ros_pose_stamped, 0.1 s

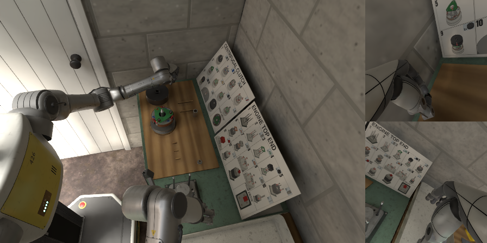R 554 -96 310, 0 0 -100, 100 0 0, 104, tips 9 -10 133, 25 112 135, 7 113 135, -11 113 131. L 548 733 47, 2 1 -100, -54 -84 -2, 0, tips 18 -38 122, 19 -62 124, 7 -48 74, -11 -44 65. Base. Camera 511 -262 1041, 6 57 -82, 100 -7 2
right_pose: {position: {x: 0.5536, y: -0.0961, z: 0.3104}, orientation: {x: 0.707, y: 0.707, z: -0.002, w: 0.000}}
right_gripper: {position: 0.1037}
right_thumb: {thumb_x: 0.0088, thumb_y: -0.0100, thumb_z: 0.1331}
right_index: {index_x: 0.0249, index_y: 0.1122, index_z: 0.1349}
right_middle: {middle_x: 0.0065, middle_y: 0.1127, middle_z: 0.1353}
right_ring: {ring_x: -0.0114, ring_y: 0.1131, ring_z: 0.1313}
left_pose: {position: {x: 0.5482, y: 0.7325, z: 0.0470}, orientation: {x: -0.960, y: 0.279, z: -0.006, w: 0.008}}
left_gripper: {position: 0.0004}
left_thumb: {thumb_x: 0.0176, thumb_y: -0.0381, thumb_z: 0.1220}
left_index: {index_x: 0.0190, index_y: -0.0619, index_z: 0.1236}
left_middle: {middle_x: 0.0068, middle_y: -0.0475, middle_z: 0.0735}
left_ring: {ring_x: -0.0110, ring_y: -0.0438, ring_z: 0.0654}
base: {forward: 0.0000, left: 0.0000, turn_left: 0.000}

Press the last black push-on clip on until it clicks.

right_pose: {position: {x: 0.5535, y: -0.0962, z: 0.3105}, orientation: {x: 0.707, y: 0.707, z: -0.001, w: 0.000}}
left_pose: {position: {x: 0.5372, y: 0.7066, z: 0.0864}, orientation: {x: -0.935, y: 0.354, z: -0.012, w: 0.007}}
left_gripper: {position: 0.0001}
left_thumb: {thumb_x: 0.0176, thumb_y: -0.0425, thumb_z: 0.1203}
left_index: {index_x: 0.0197, index_y: -0.0582, index_z: 0.1221}
left_middle: {middle_x: 0.0068, middle_y: -0.0475, middle_z: 0.0715}
left_ring: {ring_x: -0.0110, ring_y: -0.0448, ring_z: 0.0633}
